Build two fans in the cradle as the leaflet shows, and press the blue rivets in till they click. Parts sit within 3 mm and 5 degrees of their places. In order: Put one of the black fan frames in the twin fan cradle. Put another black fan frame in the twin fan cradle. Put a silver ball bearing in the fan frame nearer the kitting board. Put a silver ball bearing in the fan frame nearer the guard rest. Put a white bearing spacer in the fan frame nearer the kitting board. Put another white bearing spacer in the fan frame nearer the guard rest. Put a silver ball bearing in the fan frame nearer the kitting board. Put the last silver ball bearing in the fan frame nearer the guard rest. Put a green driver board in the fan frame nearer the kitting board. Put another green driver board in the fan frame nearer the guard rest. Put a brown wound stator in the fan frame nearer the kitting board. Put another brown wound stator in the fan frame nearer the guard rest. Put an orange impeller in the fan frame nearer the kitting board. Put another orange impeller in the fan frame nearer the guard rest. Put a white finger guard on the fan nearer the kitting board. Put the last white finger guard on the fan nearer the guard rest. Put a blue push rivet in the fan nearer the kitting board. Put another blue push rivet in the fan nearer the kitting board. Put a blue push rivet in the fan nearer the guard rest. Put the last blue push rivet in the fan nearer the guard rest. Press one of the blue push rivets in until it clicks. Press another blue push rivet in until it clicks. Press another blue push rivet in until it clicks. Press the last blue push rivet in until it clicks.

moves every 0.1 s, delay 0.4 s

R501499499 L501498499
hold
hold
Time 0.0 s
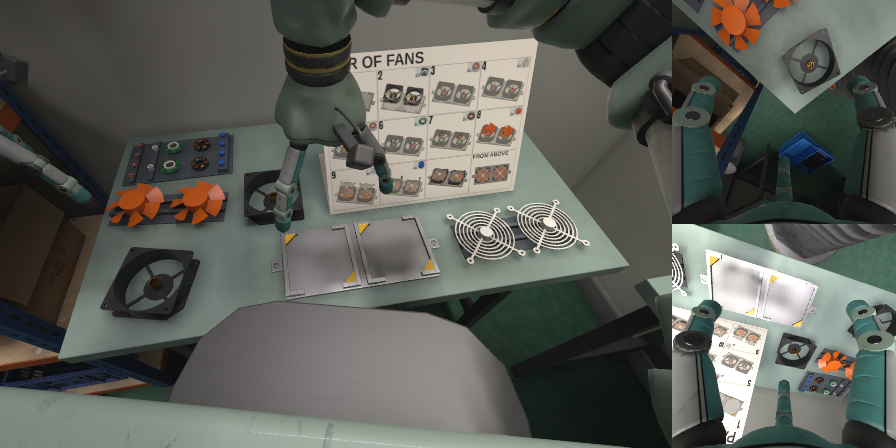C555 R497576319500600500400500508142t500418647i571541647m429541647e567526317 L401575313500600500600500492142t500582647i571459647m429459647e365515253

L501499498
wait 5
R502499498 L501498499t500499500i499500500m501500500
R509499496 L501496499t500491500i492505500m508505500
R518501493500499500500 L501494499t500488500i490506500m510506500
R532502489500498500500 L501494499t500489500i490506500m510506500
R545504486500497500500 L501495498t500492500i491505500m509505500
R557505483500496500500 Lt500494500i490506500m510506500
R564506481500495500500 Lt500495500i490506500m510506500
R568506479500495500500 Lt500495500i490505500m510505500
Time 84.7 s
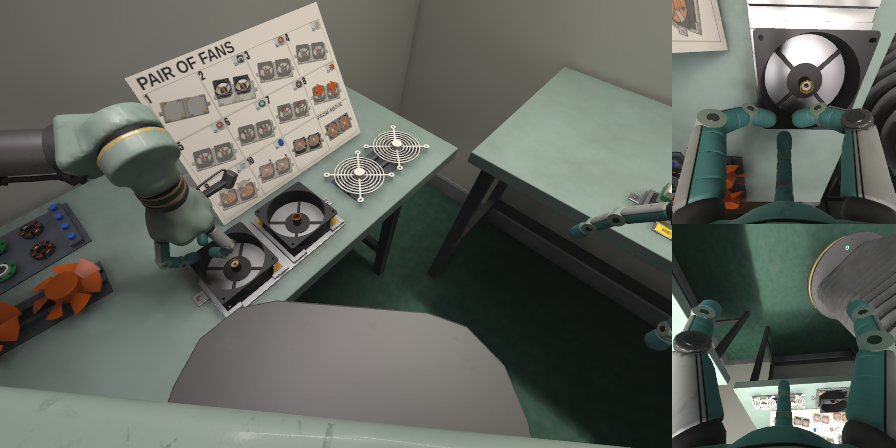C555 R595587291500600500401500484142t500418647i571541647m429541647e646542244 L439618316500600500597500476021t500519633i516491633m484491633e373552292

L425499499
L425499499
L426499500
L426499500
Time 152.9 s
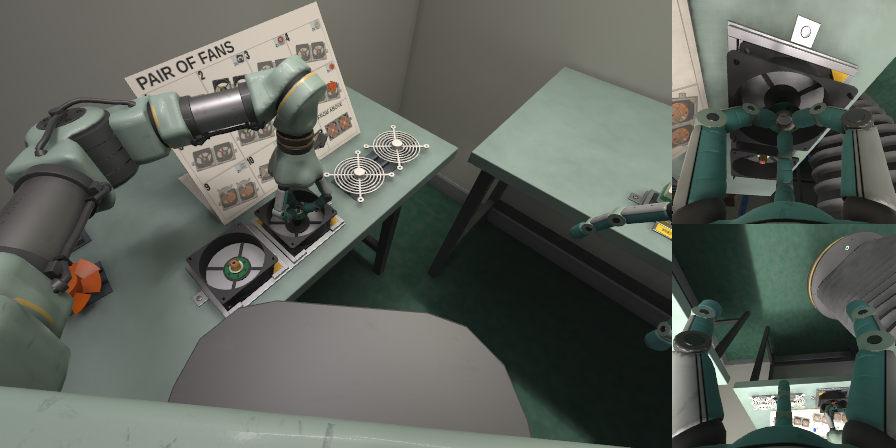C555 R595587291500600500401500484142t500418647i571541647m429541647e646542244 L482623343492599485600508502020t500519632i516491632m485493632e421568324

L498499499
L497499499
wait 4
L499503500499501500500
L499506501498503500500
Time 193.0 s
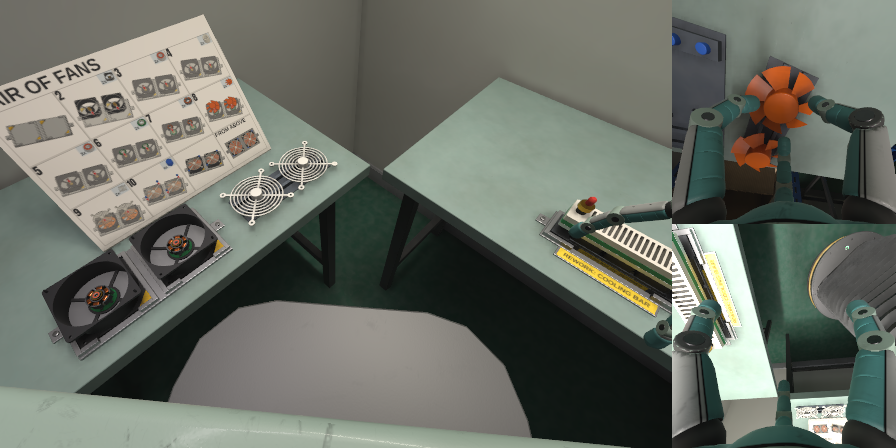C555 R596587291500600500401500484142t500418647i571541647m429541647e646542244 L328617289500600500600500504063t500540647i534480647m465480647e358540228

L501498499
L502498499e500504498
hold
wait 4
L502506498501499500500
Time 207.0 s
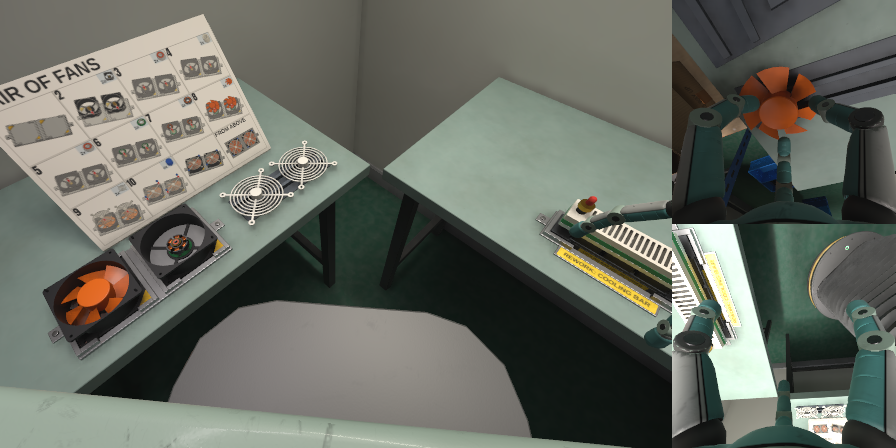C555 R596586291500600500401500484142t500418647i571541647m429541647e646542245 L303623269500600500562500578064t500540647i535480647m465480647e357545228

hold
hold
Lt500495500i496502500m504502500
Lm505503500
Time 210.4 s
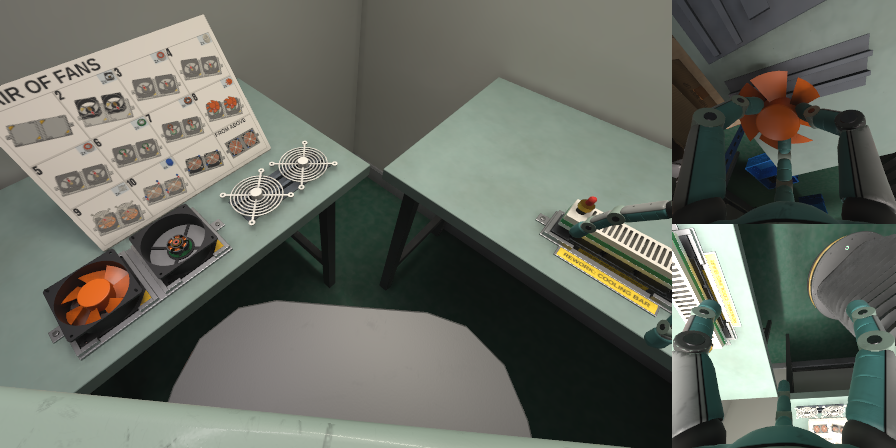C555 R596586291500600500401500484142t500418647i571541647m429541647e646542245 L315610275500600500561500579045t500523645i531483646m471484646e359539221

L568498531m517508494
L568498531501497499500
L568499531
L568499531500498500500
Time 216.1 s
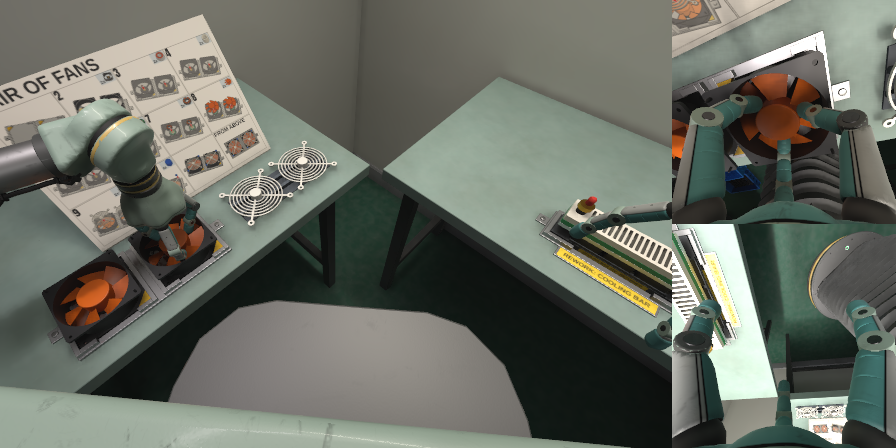C555 R595586291500600500401500484142t500418647i571541647m429541647e646542244 L426626329494600500555503583050t500525645i533482646m469482647e372564288

Li497501500m498499500
Lt500501500i498501500m501501500
Lt500494498i491505498m509505498
Lt500488497i484509496m517510495
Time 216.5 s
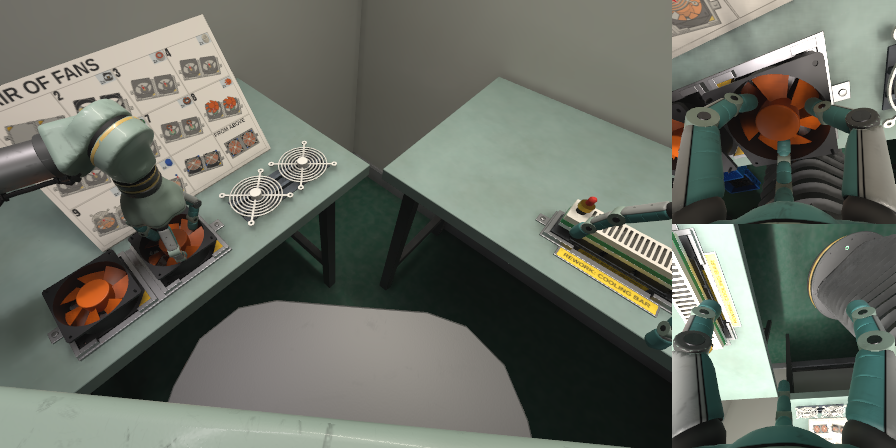C555 R596586291500600500401500484142t500418647i571541647m429541647e646542244 L426626329494600500555503583063t500536646i537479647m466480646e372565287

Lt500502500i499501500m499500500
Lt500507502m496497501
Li502497501m495495502
Li502497501m497496501
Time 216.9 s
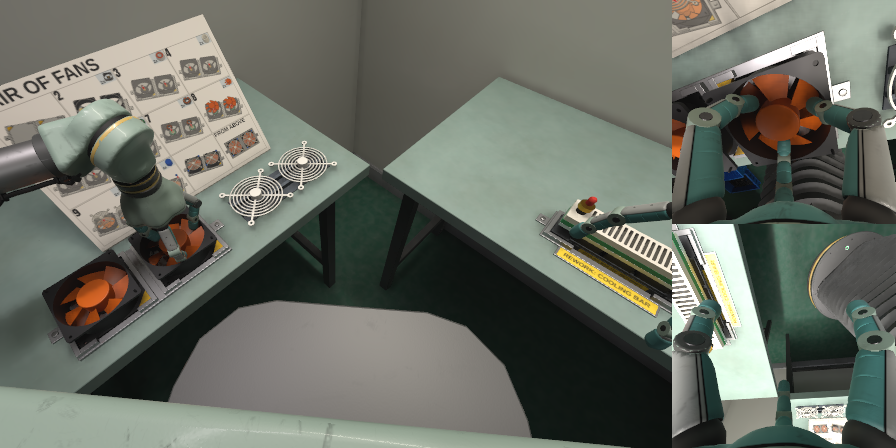C555 R596586291500600500401500484142t500418647i571541647m429541647e646542244 L426626329494600500555503583051t500531645i531483646m471484645e372565288

hold
L500496499
L500491499
L500484499m499499500
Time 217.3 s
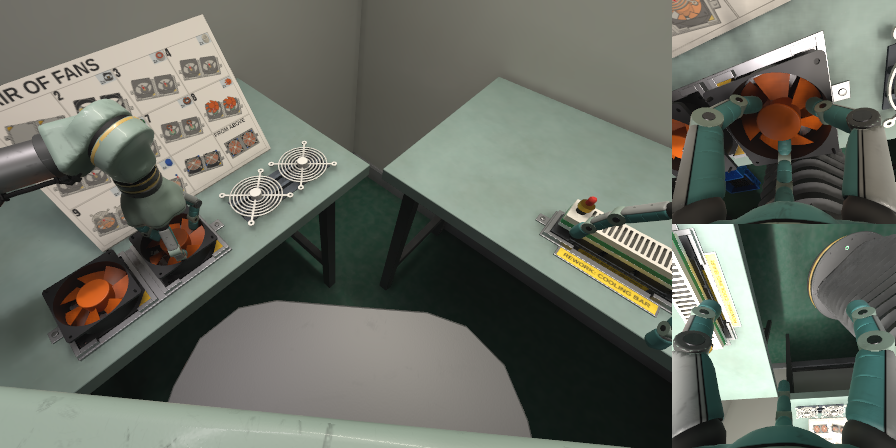C555 R596586291500600500401500484142t500418647i571541647m429541647e646542244 L426626329494600500555503583059t500538647i533482646m467482647e372565288

L500476499i499501500m500501500
L500471499m501501500
L500470499
L500475499
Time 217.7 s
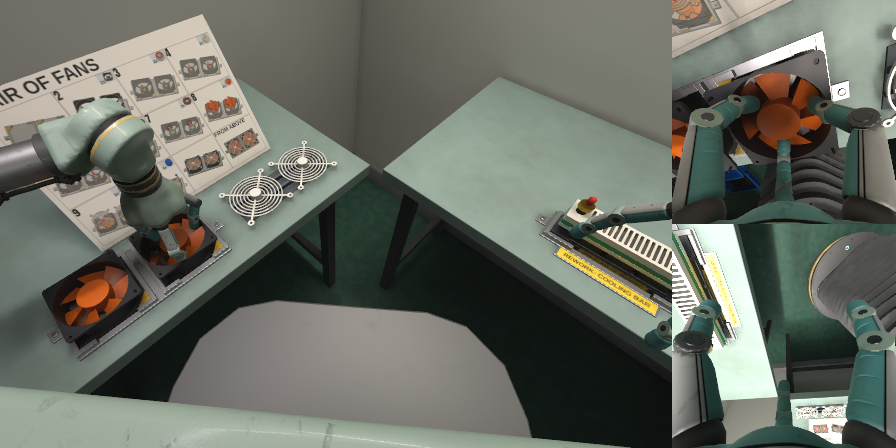C555 R596586291500600500401500484142t500418647i571541647m429541647e646542244 L426625329494600500555504583062t500538647i534480647m466480647e372564288

hold
hold
hold
hold
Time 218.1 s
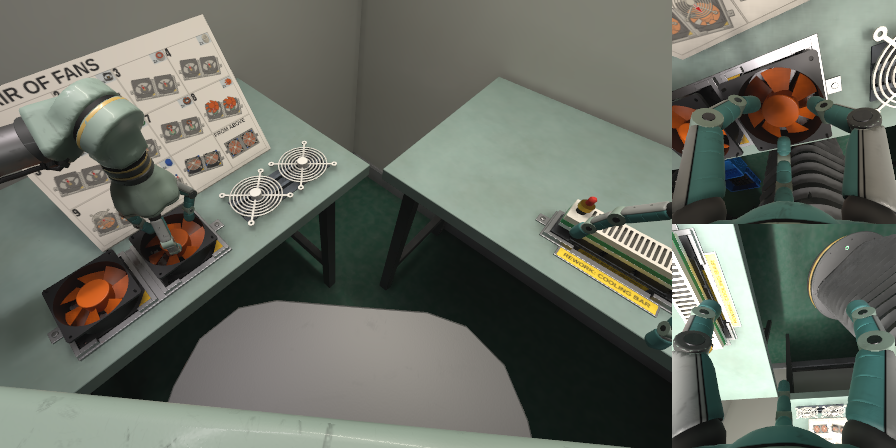C555 R595586291500600500401500484142t500418647i571541647m429541647e646542244 L426617329494600500555503583061t500538647i533481647m467481647e372560288

hold
Lt500502501i502499501m498499501
Lt500513503i511494503m489494503
Lt500525503i524486503m476486503
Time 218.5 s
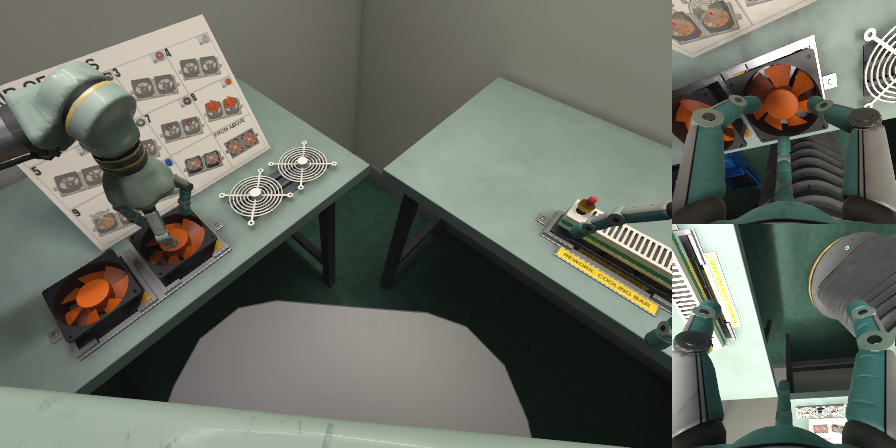C555 R596586291500600500401500484142t500418647i571541647m429541647e646542244 L426614329494600500555503583061t500538647i533481647m467481647e372559288

Lt500535500i532482499m468481499
Lt500531497i528484497m472484497
Lt500520496
hold
Li502499499
hold
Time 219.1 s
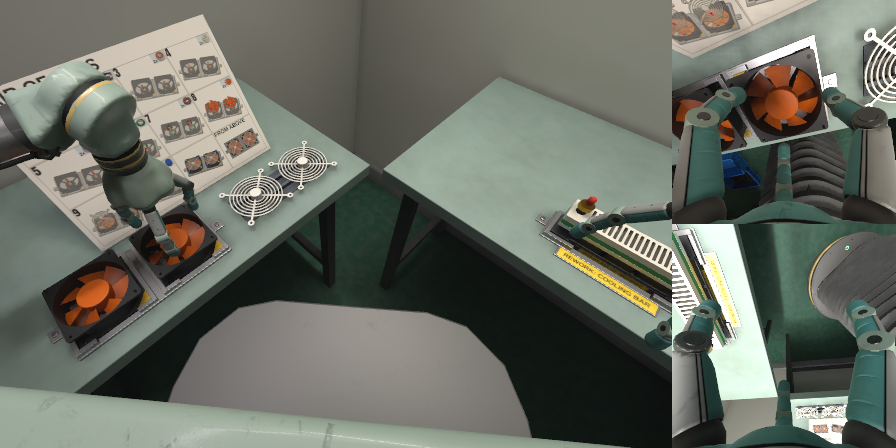C555 R596586291500600500401500484142t500418647i571541647m429541647e646542244 L426614329494600500555503583122t500569650i559466650m441465650e372559288

hold
L501499500t500487501i493504500m507504500
L502499502i490506500m510506500
L503499503t500488500i491505499m509505499
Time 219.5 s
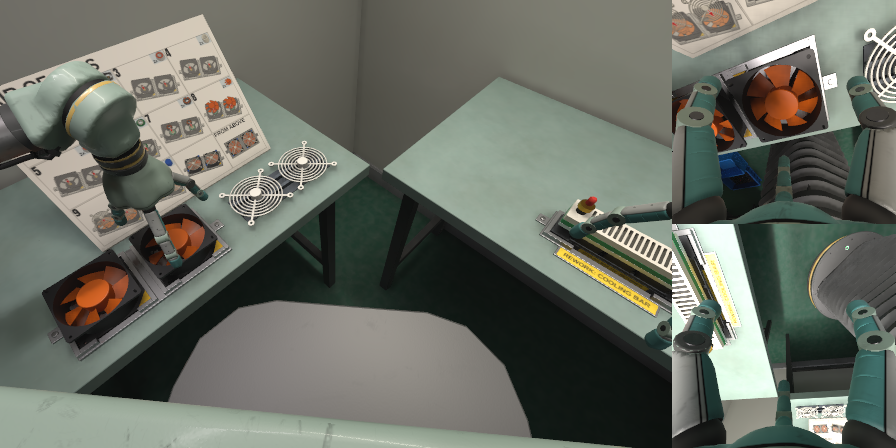C555 R596586291500600500401500484142t500418647i571541647m429541647e646542244 L426614329494600500555503583142t500582646i571459647m429459647e372559288

L505499505t500494499i492505499m508505499
L506498506t500495499i491505499m509505499
L507498507t500496500i490506500m510506500
L508499508t500495500i489506500m510506500
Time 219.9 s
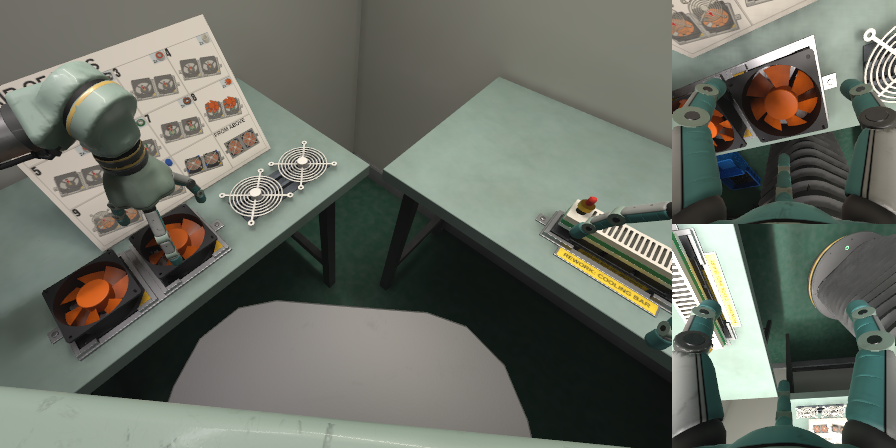C555 R596586291500600500401500484142t500418647i571541647m429541647e646542244 L426614329494600500555503583125t500570647i561464647m439464647e372559289

L509499508500499500500t500493500i489506500m511506500
L511499510500499499500t500492500i489506500m510506500
L511499511t500492500i489506498m510506499
L513499513500499499500t500492500i490506494m510506494
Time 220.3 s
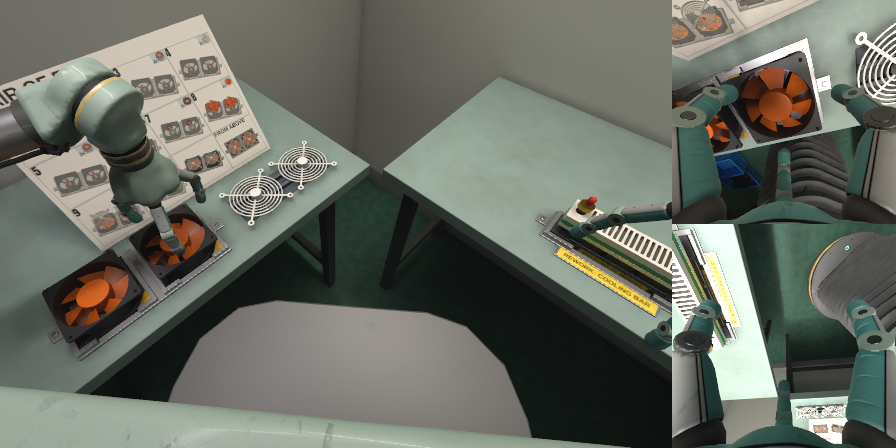C555 R596586291500600500401500484142t500418647i571541647m429541647e646542244 L428614331494600500555503583107t500564647i552470646m448470647e374559292

L513499513500499499500t500492500i490506490m510506491
L514499514t500491500i489507488m512507488
L515498515500499499500t500489495i490506492m510506491
L516498516t500488492i491505496m510505495
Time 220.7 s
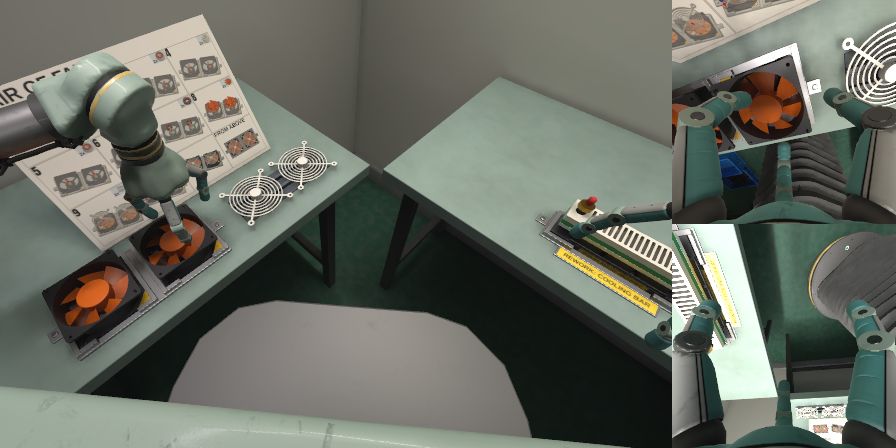C555 R595586291500600500401500484142t500418647i571541647m429541647e646542244 L431614334494600500555503584082t500555647i539477645m460477646e377560295

L516498516501499499500t500488488i497501498m502501498
L516499516501499499500t500487490i497502499m504502499
L516499516t500490494i498501500
L516499516500499499500t500493497
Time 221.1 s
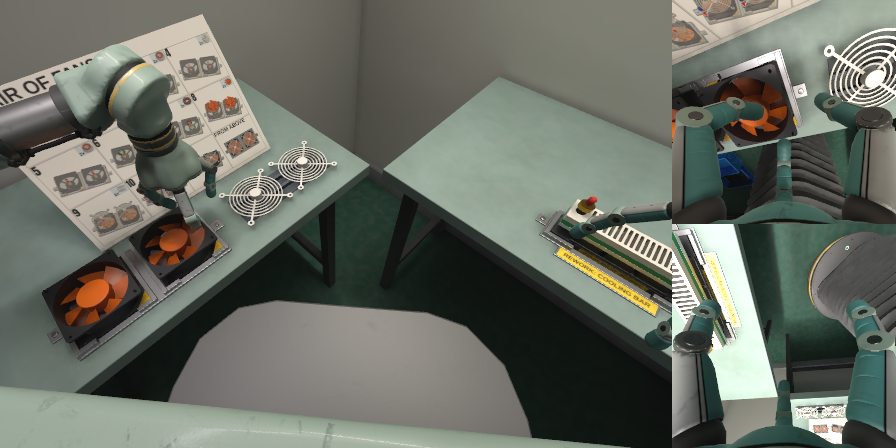C555 R595586291500600500401500484142t500418647i571541647m429541647e646542244 L436614339495600499554503584052t500542644i526485633m474485634e381561300

L516499516t500498501i497502499m503502499
L516499515500499499500t500495498i485509490m515509491
L516499515t500501500i500501500m500500501
L515500516501498499500t500499500i503498502
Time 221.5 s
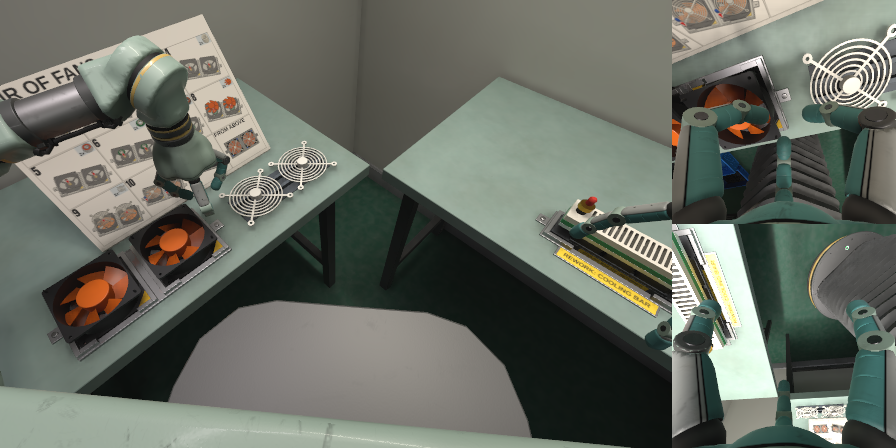C555 R595586291500600500401500484142t500418647i571541647m429541647e646542244 L441614345496600500553502585036t500527633i522487633m478487632e386561305

L515500516
L515501516t500499500m496498501
L515502515500499499500
L515503514
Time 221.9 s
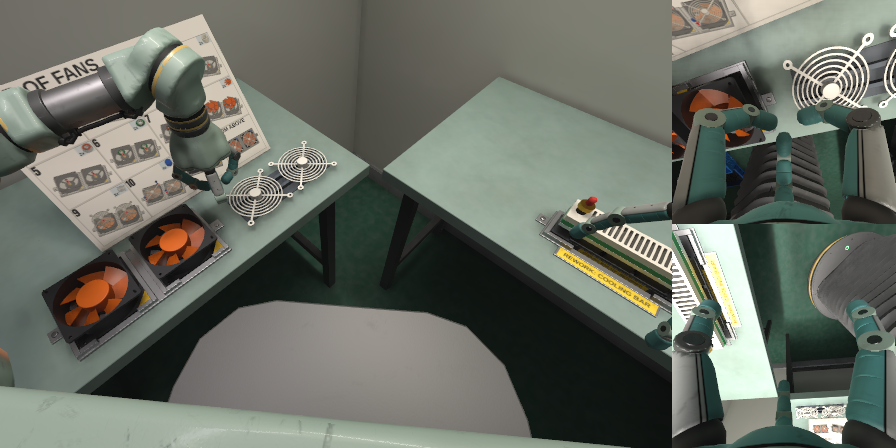C555 R595587291500600500401500484142t500418647i571541647m429541647e646542244 L446614350497600500552502585028t500525632i517490631m483490631e391561309

L514504514500499499500i501500500
L512505512
L511506511501499499500
L509507509501499499500
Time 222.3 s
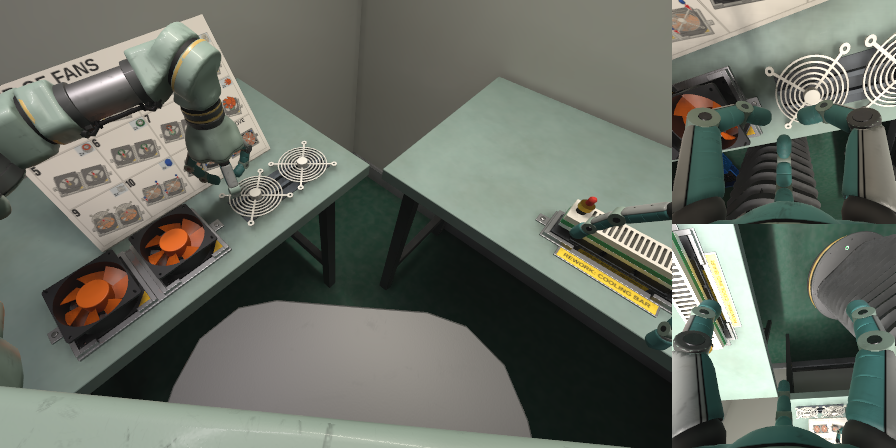C555 R595587291500600500401500484142t500418647i571541647m429541647e646542244 L450615354497600500551502586032t500525633i521488632m479488632e396562313

L508507508
L506508506500499499500
L504508505500499499500
L503508503
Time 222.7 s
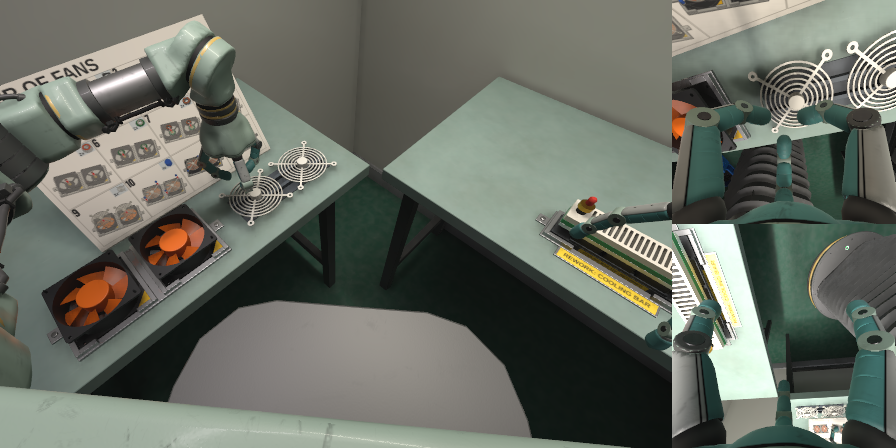C555 R595587291500600500401500484142t500418647i571541647m429541647e646542244 L454617358498600500550501587033t500525632i521488632m479488632e400563315

L501507501
L500505500500499499500
L500504499
hold
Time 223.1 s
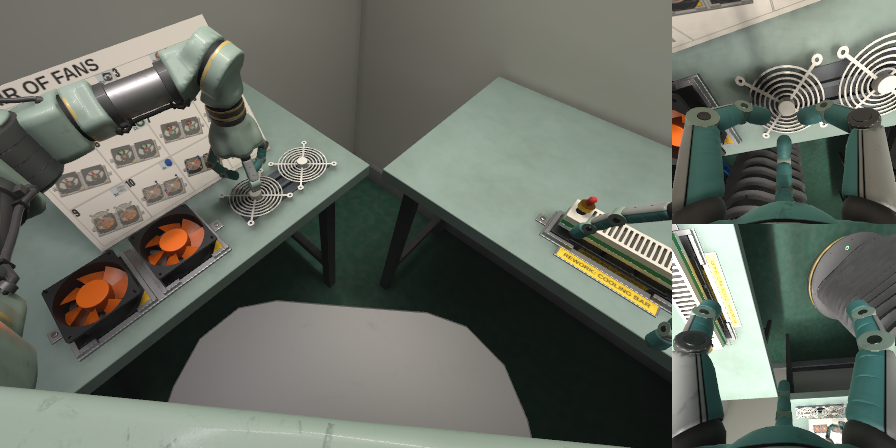C555 R595587291500600500401500484142t500418647i571541647m429541647e646542244 L456619360499600500549501587033t500525632i521488632m479488632e402565316

L499501499
hold
hold
hold
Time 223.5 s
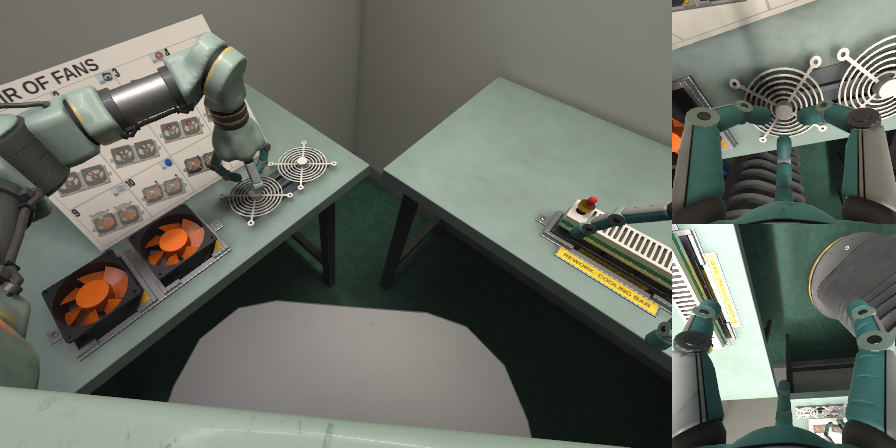C555 R595587291500600500401500484142t500418647i571541647m429541647e646542244 L457621361500600500548500587033t500525632i521488632m479488632e403566316

hold
L501507496
L503514494
L503521494501500500500
L502522496
L500519498
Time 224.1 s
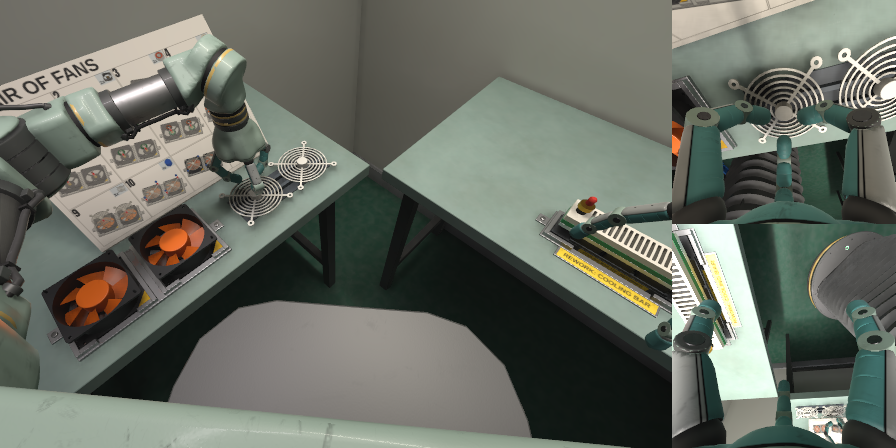C555 R595587291500600500401500484142t500418647i571541647m429541647e646542244 L457622361500600500548500588033t500525632i521488632m479488632e402566316

L500515499
L499509499
hold
hold
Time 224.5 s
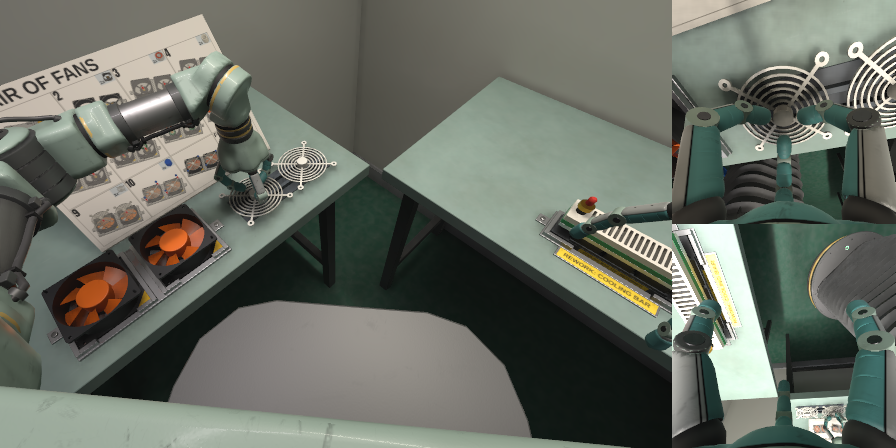C555 R595587291500600500401500484142t500418647i571541647m429541647e646542244 L458629360500600500548500588033t500525632i521488632m479488632e403571315

hold
hold
L500499499t500495500i496502500m504502500
hold
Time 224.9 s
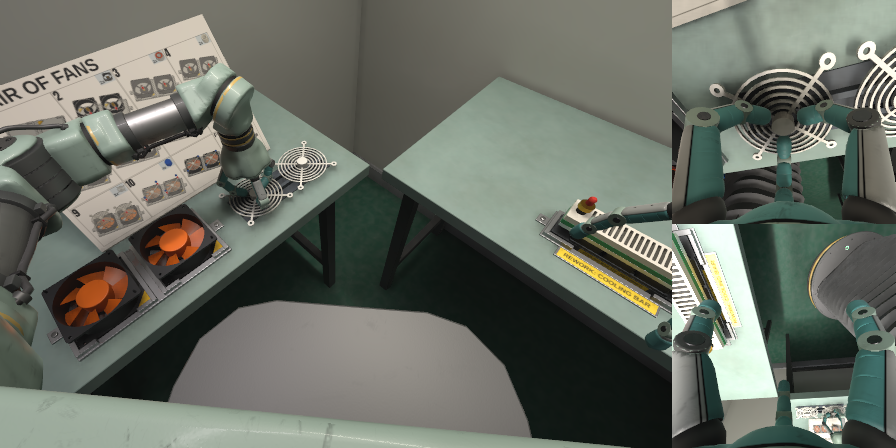C555 R595587291500600500401500484142t500418647i571541647m429541647e646542244 L458631360500600500548500588033t500525632i521488632m479488632e403572315

Lt500495500i496502500m504502500
Lt500497500i496502500m504502500
L499499499t500497500i496502500m504502500
Lt500499500i499500500m502501500
Lt500499499i497502498m503502498
Lt500497497i494504496m506504496
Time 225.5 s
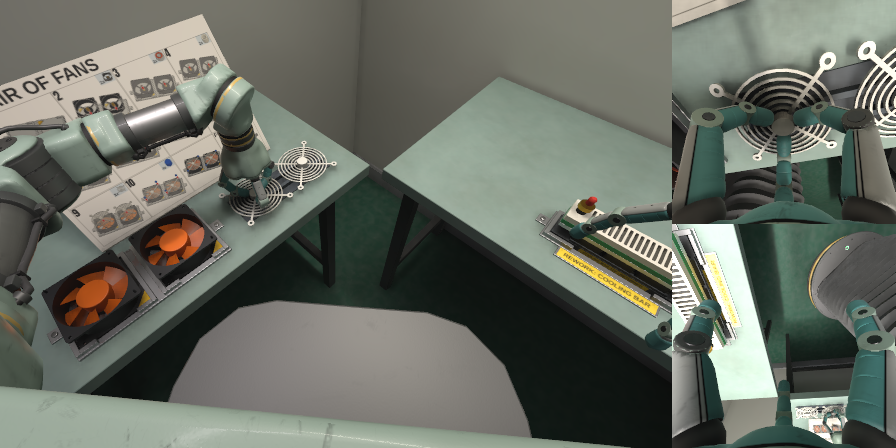C555 R595587291500600500401500484142t500418647i571541647m429541647e646542244 L458631360500600500548500588023t500519633i517490633m483490632e403572315

Lt500495496i491505494m509505494
hold
Lm508504495
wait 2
L499497499
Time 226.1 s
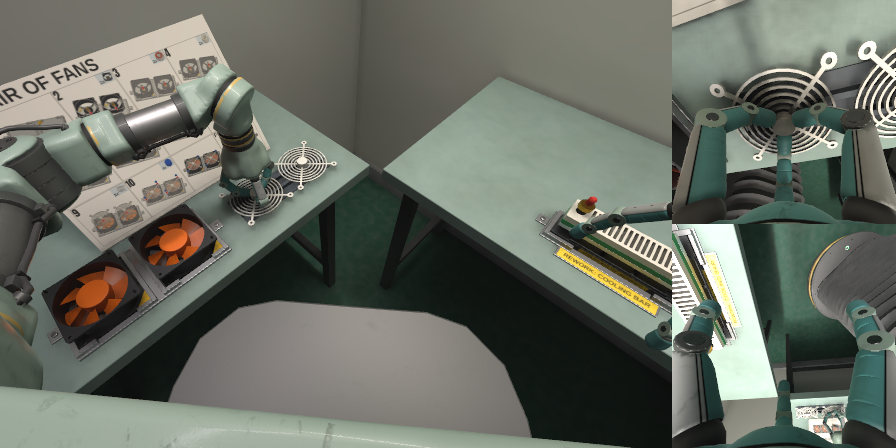C555 R595587291500600500401500484142t500418647i571541647m429541647e646542244 L458631360500600500548500588020t500518632i516491632m485492632e403572315

L499495499
L499487499
L499479498
L495468494
L488461487
L475464475
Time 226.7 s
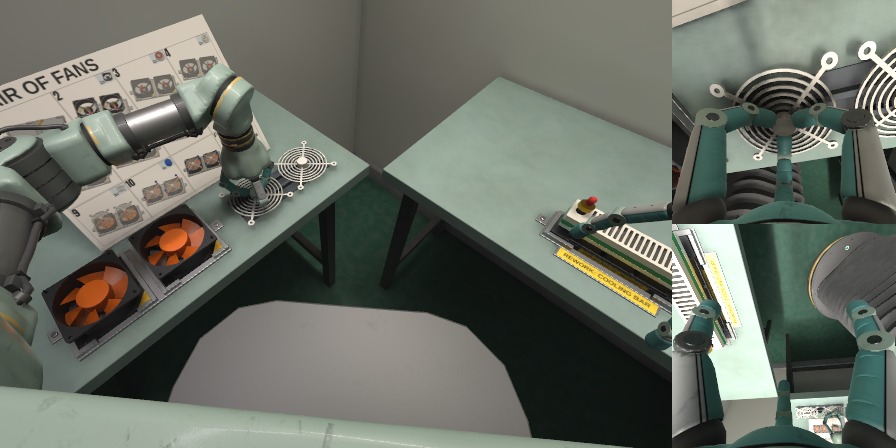C555 R595587291500600500401500484142t500418647i571541647m429541647e646542244 L458631359500600500548500588020t500518631i516491632m485492632e403572315

L462473462
L452485453
L448493448
L447497446e449499451
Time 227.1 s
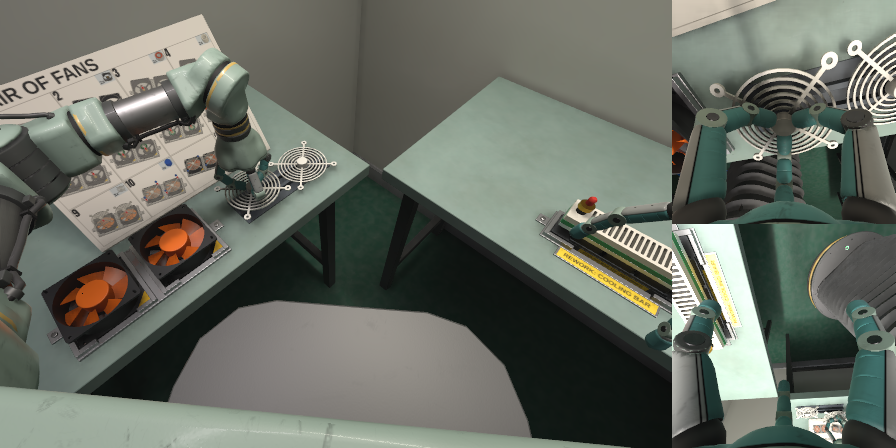C555 R595587291500600500401500484142t500418647i571541647m429541647e646542243 L455620357500600501548499588020t500518631i516491632m485492632e399566314

L447499446
L447499446
L447499446
L447499446
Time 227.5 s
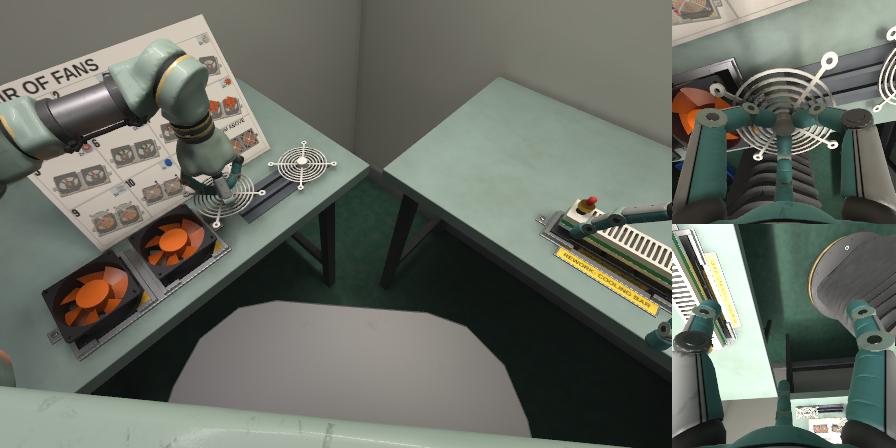C555 R595586291500600500401500484142t500418647i571541647m429541647e646542244 L443617345500600501548499588020t500518631i516491632m485492632e383563301

L447499446
L447499446
L447498447
L451498450
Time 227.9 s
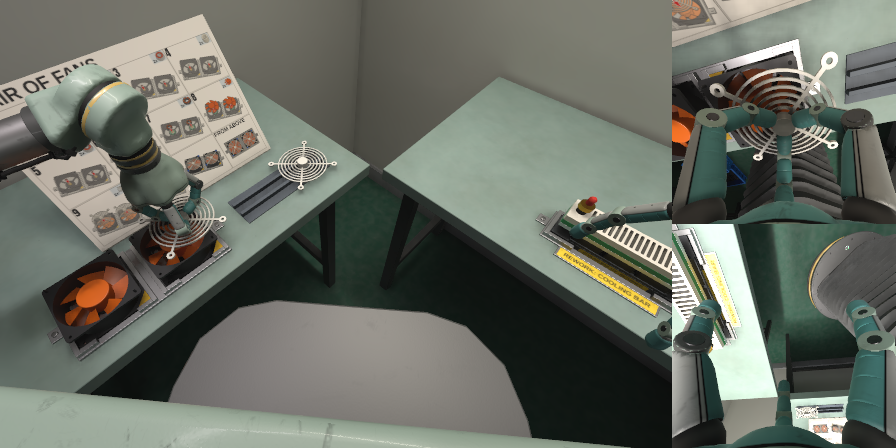C555 R596586291500600500401500484142t500418647i571541647m429541647e646542244 L425617327500600501548499588020t500518631i516491632m485492632e369561283

L456498454
L465500463
L473501472
L484501483499499501500
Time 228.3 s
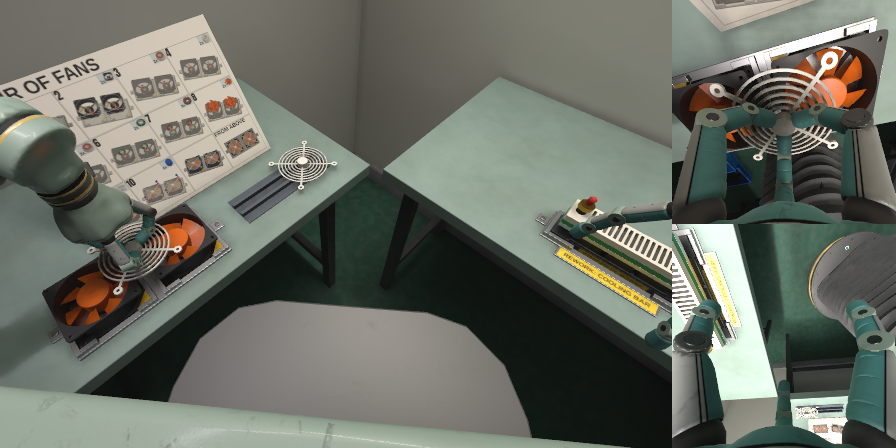C555 R596586291500600500401500484142t500418647i571541647m429541647e646542244 L409617311500600501548499588020t500518631i516491632m485492632e359554260

hold
hold
L499499499500500500500
hold
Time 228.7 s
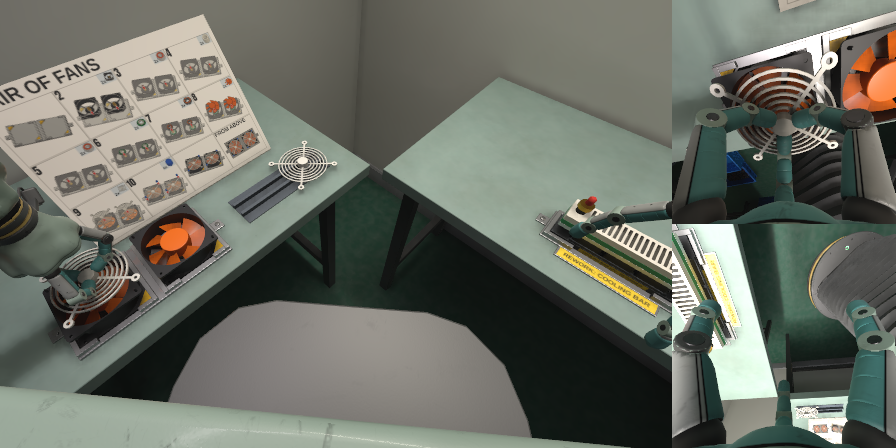C555 R596586291500600500401500484142t500418647i571541647m429541647e646542245 L400617302500600501548499588020t500518631i516491632m485492632e357547246

hold
hold
L501503499
L501508500499501501500
